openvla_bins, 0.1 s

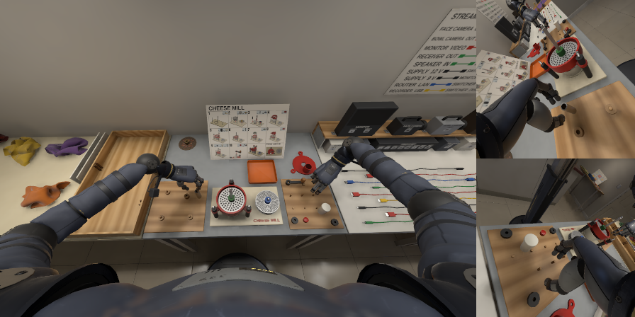R 371 128 745, -1 58 82, -77 52 -37, 52, tips 15 13 124, 24 80 125, 6 81 126, -10 40 66, -21 39 59. L -202 128 724, 0 58 81, -98 15 -11, 29, tips 15 -24 124, 24 -69 125, 7 -69 125, -10 -40 66, -21 -39 60. Base. Head 0 54. Camera 1625, 0 -58 -81

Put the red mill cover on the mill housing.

128 128 128 128 128 128 141 128 128 128 128 128 128 128 128 128 128 128 128 128 128 128 128 128 128 128 128 128 78 128 128 128 128 128 128 128 128 128 128 128 128 128 128 128 135 128 128 128 128
